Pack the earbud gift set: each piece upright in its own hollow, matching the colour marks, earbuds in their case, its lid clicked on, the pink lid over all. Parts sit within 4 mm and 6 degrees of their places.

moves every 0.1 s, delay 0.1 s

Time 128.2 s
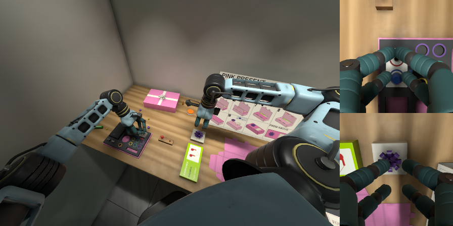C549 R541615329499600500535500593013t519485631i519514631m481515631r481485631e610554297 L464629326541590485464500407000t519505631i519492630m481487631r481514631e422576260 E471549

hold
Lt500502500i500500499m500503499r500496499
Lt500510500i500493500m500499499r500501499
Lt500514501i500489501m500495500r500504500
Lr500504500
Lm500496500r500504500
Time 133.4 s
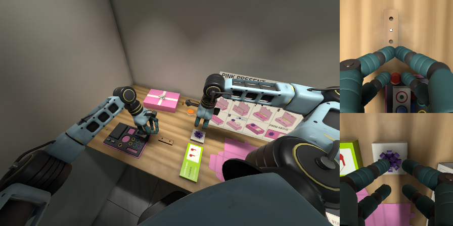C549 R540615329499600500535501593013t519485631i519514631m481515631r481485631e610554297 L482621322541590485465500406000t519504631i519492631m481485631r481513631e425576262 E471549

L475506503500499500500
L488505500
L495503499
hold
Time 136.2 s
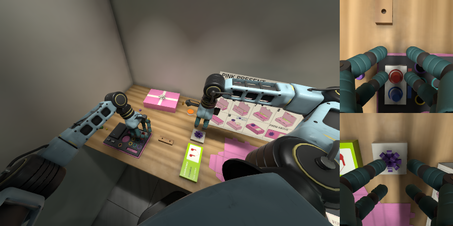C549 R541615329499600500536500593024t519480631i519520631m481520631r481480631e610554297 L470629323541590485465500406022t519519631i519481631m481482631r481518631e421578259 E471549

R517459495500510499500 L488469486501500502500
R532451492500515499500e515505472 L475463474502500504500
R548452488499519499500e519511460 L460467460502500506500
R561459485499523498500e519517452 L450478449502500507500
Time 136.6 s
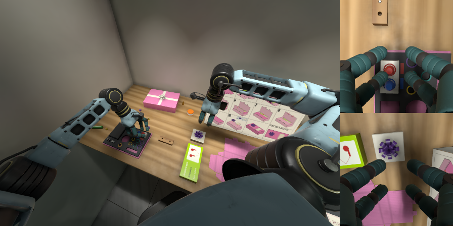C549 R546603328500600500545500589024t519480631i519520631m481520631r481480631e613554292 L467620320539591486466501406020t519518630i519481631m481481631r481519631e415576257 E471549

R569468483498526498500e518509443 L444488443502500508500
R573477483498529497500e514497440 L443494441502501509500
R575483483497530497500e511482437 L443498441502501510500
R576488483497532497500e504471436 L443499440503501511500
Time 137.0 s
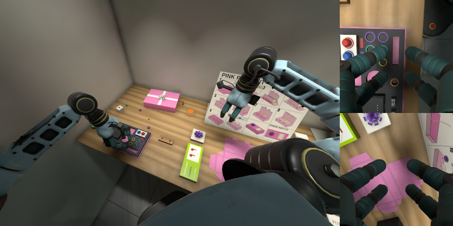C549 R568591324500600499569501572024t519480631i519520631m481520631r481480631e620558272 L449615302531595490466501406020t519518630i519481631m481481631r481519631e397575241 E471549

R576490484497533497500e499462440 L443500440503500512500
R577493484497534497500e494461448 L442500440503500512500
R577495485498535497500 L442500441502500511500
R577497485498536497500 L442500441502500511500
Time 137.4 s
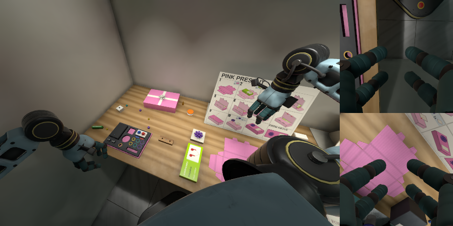C549 R594588319501600494591502541024t519480631i519520631m481520631r481480631e620548252 L430615282518598495466502406020t519518630i519481631m481481631r481519631e385571218 E471549

R577501486498536498500 L443500441502500510500
R576505486497535498500 L445500442502500509500
R576510486497535499500e498497495 L448500445501501508500
R575515487497534499500e501501504 L456499454500501506500
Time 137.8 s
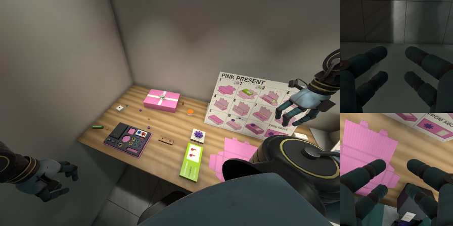C549 R620588315498600491600502500024t519480631i519520631m481520631r481480631e619543244 L410615263506600499466501406020t519518630i519481631m481481631r481519631e382563191 E471549

R575521488498534499500e503504510 L467500466500500504500
R572528489498532498500e504505514 L479499480
R568537490498531498500e506510521
R561546492498528498500 L496500497499500501500
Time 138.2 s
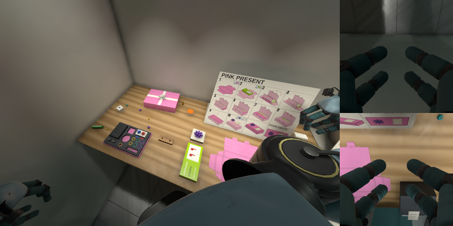C549 R645595311493599490592502461024t519480631i519520631m481520631r481480631e619544247 L397615250501600500466501406020t519518630i519481631m481481631r481519631e386553175 E471549

R552557493498527499500
R541563495498524499500
R529566496499520499500
R518558498499515498500
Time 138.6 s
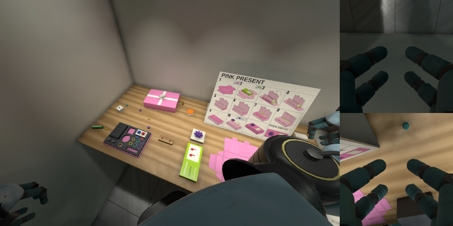C549 R663613309488599489575502433024t519480631i519520631m481520631r481480631e621550257 L396615249500600500466500406020t519518630i519481631m481481631r481519631e387553174 E471549

R509544499500510498500e499521512
R504527499500506498500
R501513499
hold
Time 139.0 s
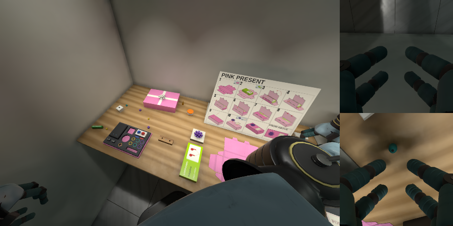C549 R668630308487599490564501423024t519480631i519520631m481520631r481480631e621557263 L396614249500600500466500406020t519518630i519481631m481481631r481519631e386553174 E471549

hold
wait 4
L499501500
hold
hold
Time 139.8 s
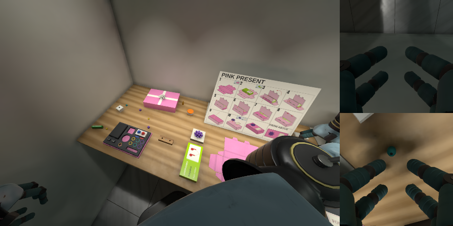C549 R668631308488599490563500423024t519480631i519520631m481520631r481480631e621557263 L396614249500600500466500406020t519518630i519481631m481481631r481519631e387553174 E471549

hold
R499503502 L500500499
R499507505
R499512505
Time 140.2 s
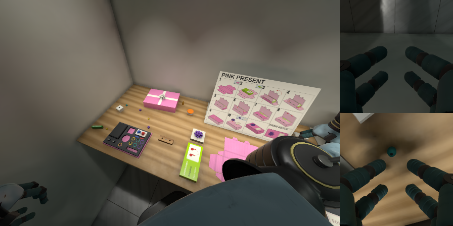C549 R668631309488599490563500423024t519480631i519520631m481520631r481480631e621557263 L396615249500600500466500406020t519518630i519481631m481481631r481519631e387553174 E471549

R499513504
R499512501
R499508500
R500504499
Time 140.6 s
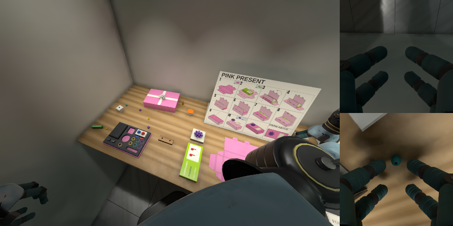C549 R668636310488599490563500423024t519480631i519520631m481520631r481480631e620559266 L396615249500600500466500406020t519518630i519481631m481481631r481519631e387553174 E471549

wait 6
R499499500
hold
hold
hold
R499500499t500505500i500496500m500495500r500504500
hold
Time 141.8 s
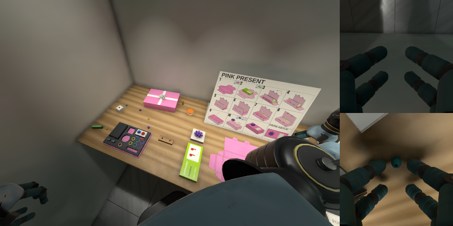C549 R668636310488599490563500423024t519480631i519520631m481520631r481480631e620560266 L396615249500600500466500406020t519518630i519481631m481481631r481519631e387553174 E471549

Rt500505500i500496500m500495500r500504500
R500500499t500505500i500496500m500495500r500504500
Rt500505500i500496500m500495500r500504500
Rt500505500i500496500m500495500r500504500
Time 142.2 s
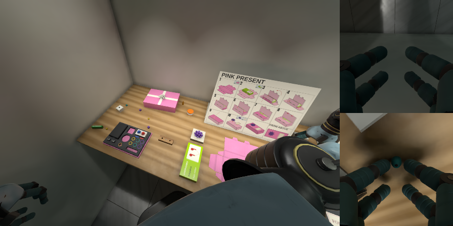C549 R668637310488599490563500423014t519486631i519516631m481515631r481485631e620560266 L396615249500600500466500406020t519518630i519481631m481481631r481519631e387553174 E471549

Rt500505500i500496500m500495500r500504500
Rt500499500i500501500m500495500r500504500
Rt500499500m500495500r500504500
Rm500495500r500504501
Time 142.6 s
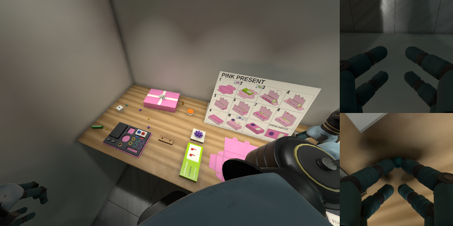C549 R668637310488599490563500423008t519490631i519514631m481509631r481489631e620560266 L396615249500600500466500406020t519518630i519481631m481481631r481519631e387553174 E471549

R499495499r500504500
R499488500r500505500
R498472500t500504498i500494498m500494497r500505497
R496455500t500507498i500491497m500491496r500508496
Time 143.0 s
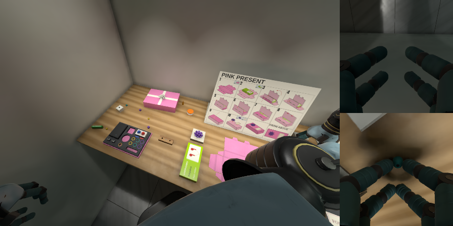C549 R668635310488599490563500423010t519489631i519515631m481506632r481492632e620559265 L396615249500600499466500406020t519518630i519481631m481481631r481519631e386553174 E471549

R491439501t500505500i500496500m500498499r500503499e500477481
R484431502i500498501r500503500
R474429505t500502501i500499502
R464433508i500497501
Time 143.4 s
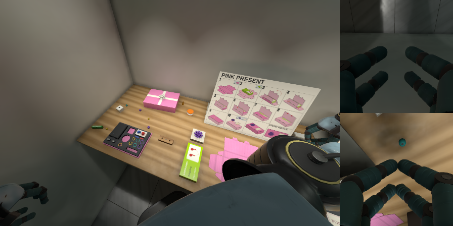C549 R665618311489599491563500423000t519494631i519510630m481506632r481493632e621552260 L396615249500600499466500406020t519518630i519481631m481481631r481519631e386553174 E471549

R452441511i500496500
R443450513i500498499m500497498e497487484
R435460515t500504498i500495497m500493497r500508497
R430469516
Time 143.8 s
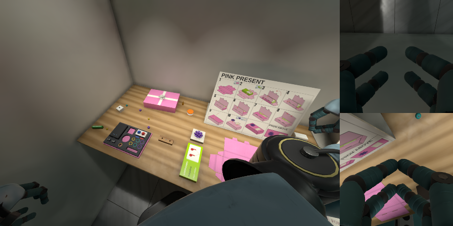C549 R651597314489599491563499423000t519495631i519508632m481506632r481493632e620544252 L396615249500600499466499406020t519518630i519481631m481481631r481519631e387553174 E471549

R427479517i500495498
R425486517
R424493518e501500508
R423496517r500506497e502502515
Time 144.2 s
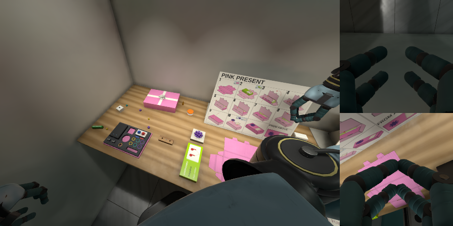C549 R627588320490599491563499423000t519496631i519508631m481506632r481494632e620542250 L396615249500600499466500406020t519518630i519481631m481481631r481519631e387553174 E471549

R422499516e503505520
R422499515m500494497
R421500513r500505497
R421500511i500496498
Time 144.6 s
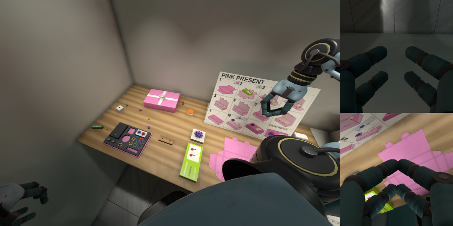C549 R600587326490599490563499423000t519496631i519508631m481506632r481494632e620543257 L396615249500600500466500406020t519518630i519481631m481481631r481519631e387553174 E471549

R420500508t500502499
R421500506
R421500503m500495498
R421500501
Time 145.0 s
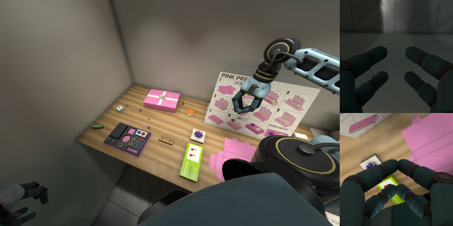C549 R573587329490599490563499423000t519496631i519508631m481506631r481493631e620543270 L396615249500600499466500406020t519518630i519481631m481481631r481519631e387553174 E471549

R420500499r500505498
R420500497
R420500495
R420500493m500496498
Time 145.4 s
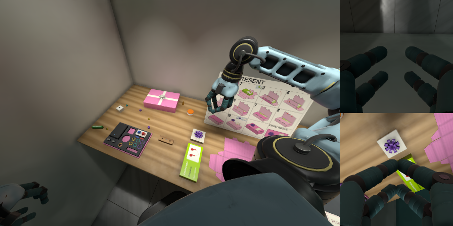C549 R546587329490599490563499423000t519495631i519508631m481506631r481493631e613548291 L397615249500600499466500406020t519518630i519481631m481481631r481519631e387553174 E471549

R421500491e446522562
R421499489r500504498e439517556
R421500487
R422502485
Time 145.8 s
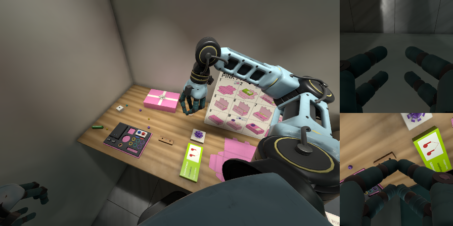C549 R520587326489599490563499423000t519495631i519508631m481506631r481493631e596556313 L397615249500600499466499406020t519518630i519481631m481481631r481519631e387553174 E471549

R422506484
R423510484t500502499m500496498
R425517485
R428525485
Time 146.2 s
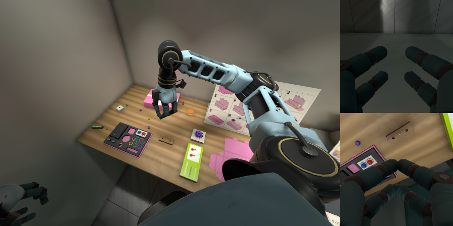C549 R493589322489599490563499423000t519495631i519508631m481506631r481493631e571560326 L397615249500600499466500406020t519518630i519481631m481481631r481519631e387553174 E471549

R433535486501500501500
R439545487i500497499
R449555489
R460563491
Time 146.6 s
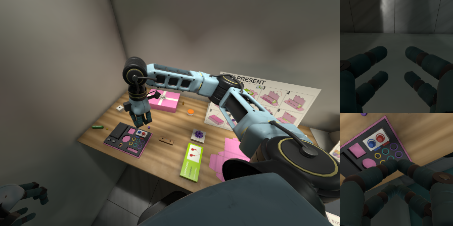C549 R470600317490599490564498423000t519495631i519508631m481506631r481493631e549564327 L397615249500600499466500406020t519518630i519481631m481481631r481519631e388553174 E471549

R473566494
R484563496i500497498
R492550498
R497535499m500497498
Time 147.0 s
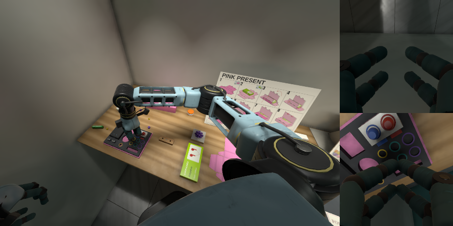C549 R459619315490599490564498423000t519495631i519508631m481506631r481493631e540573324 L397615249500600500466500406020t519518630i519481631m481481631r481519631e388553174 E471549

R500519500r500503498
hold
R501502500r500503498
hold
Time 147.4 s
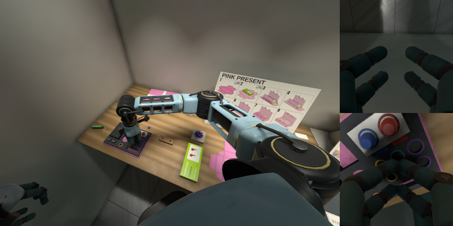C549 R457631314489599490564499423000t519495631i519509630m481506630r481493630e540576323 L397615249500600500466500406020t519518630i519481631m481481631r481519631e388553174 E471549

hold
hold
hold
R502500500
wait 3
R502492499
R503482500t500497500i500501500m500502500r500498500
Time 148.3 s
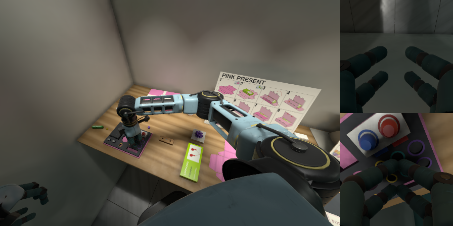C549 R457631315489599490564500423000t519495631i519509630m481506630r481493630e540577323 L397615249500600500466500406020t519518630i519481631m481481631r481519631e387553174 E471549

R506464500500499500500t500489501i500508501m500511501r500489501
R510449501t500484501i500512501m500516501r500484501
R519437503
R530433504500498500500t500493500r500492500
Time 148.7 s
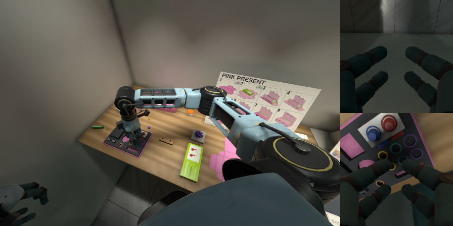C549 R459618315488599491564500423017t519483632i519517631m481517631r481482631e541573324 L397615249500600500466500406020t519518630i519481631m481481631r481519631e388553173 E471549

R543437507m500503500r500498500
R554444509
R564455511499498499500m500499500r500501500
R571464512499497499500
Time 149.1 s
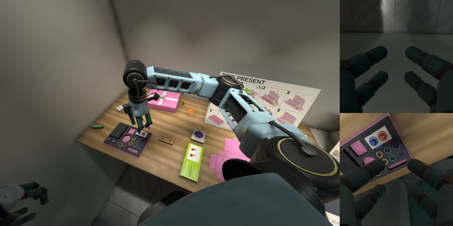C549 R473598318488599491565501424026t519479631i519521631m481522631r481478631e552564327 L397615249500600500466500406020t519518630i519481631m481481631r481519631e388553173 E471549

R575475513499497499500t500501500r500501500
R578482513499497499500i500499500m500499500
R579490513499497498500
R580494512499497498500m500499500r500501500
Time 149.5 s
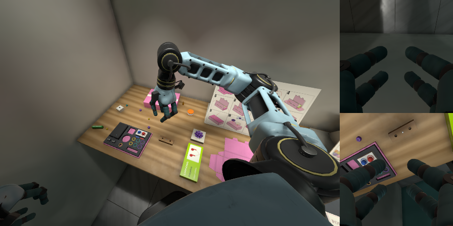C549 R498589322487599491567501426025t519480631i519521631m481521631r481479631e574560325 L397615249500600500466500406020t519518630i519481631m481481631r481519631e387553173 E471549

R581498511
R581499510500497499500
R581500508500497499500
R581499507500497499500
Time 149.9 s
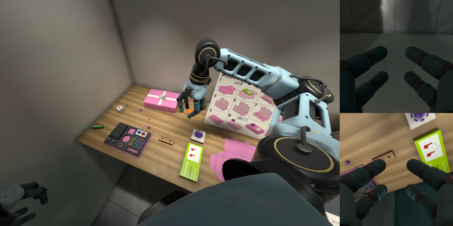C549 R525588327488599490570501428024t519480631i519520631m481520631r481480631e599556311 L397615249500600500466500406020t519518630i519481631m481481631r481519631e387553173 E471549

R581499504499497499500
R581499502499497499500e533477434
R581499500500497499500e525484436
R581499498500497499500
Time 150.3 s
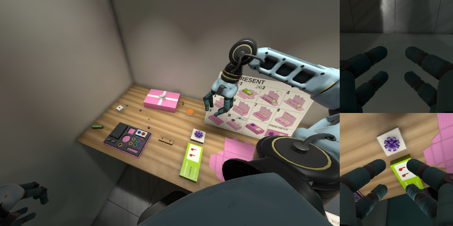C549 R553588329489599489572501431024t519480631i519520631m481520631r481480631e615547288 L397615249500600500466500406020t519518630i519481631m481481631r481519631e387553174 E471549

R581500495500497499500
R581500493500497499500
R581500490
R581499488500497499500e501496460
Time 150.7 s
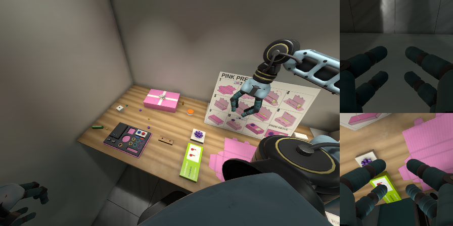C549 R580588328489599489574501433024t519480631i519520631m481520631r481480631e620543268 L396615249500600500466500406020t519518630i519481631m481481631r481519631e387553174 E471549

R581500486e499497467
R580500484500497498500e499501472
R580501482500497498500
R579501481
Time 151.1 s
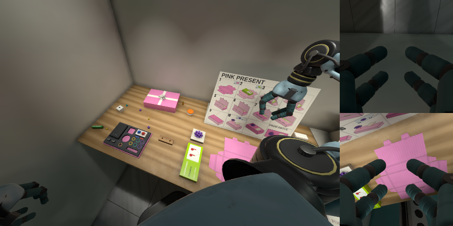C549 R607588324489599489576501435024t519480631i519520631m481520631r481480631e620542256 L396615249500600500466500406020t519518630i519481631m481481631r481519631e387553174 E471549

R579505480500497499500
R578509480
R576516480500497498500
R574523481e502507507
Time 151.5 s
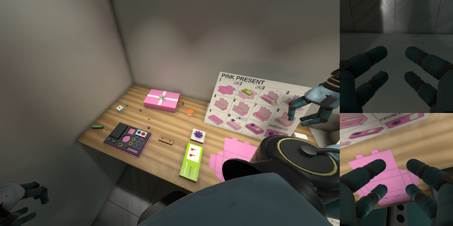C549 R631590319489599488578501438024t519480631i519520631m481520631r481480631e620542251 L396615249500600500466500406020t519518630i519481631m481481631r481519631e387553174 E471549

R570533482500498498500
R564543483500498498500
R554554485500498498500
R544562488500498498500
